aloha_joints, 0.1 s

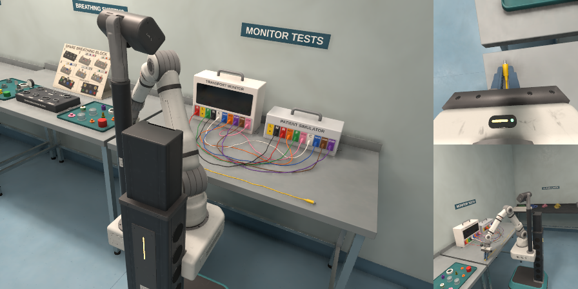R joints -58 22 112 27 25 -50, 318 499 840, 3 42 -91, 100 -7 0, 11. Torso joints 351. Base. Camera -748 -417 1557, 82 32 -47, 40 -91 7
[-1.016, 0.390, 1.962, 0.473, 0.445, -0.878, 0.10, 0.351, 0.000, 0.000, 0.000]

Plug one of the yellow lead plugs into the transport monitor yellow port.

[-0.989, 0.374, 1.910, 0.348, 0.478, -0.659, 0.00, 0.351, 0.000, 0.000, 0.000]
